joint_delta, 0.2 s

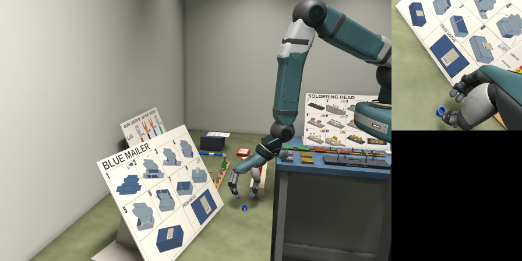R joints -6 54 123 -34 10, 526 69 875, 0 11 -99, 100 -4 0, 28, tips 15 25 125, 24 68 125, 6 69 125. Torso joints 778. Base. Camera 657 1064 1339, 3 -97 -25, -100 -3 0

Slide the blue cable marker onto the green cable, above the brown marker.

R500505497497499499t500501499i500500500m500501500 B500500500
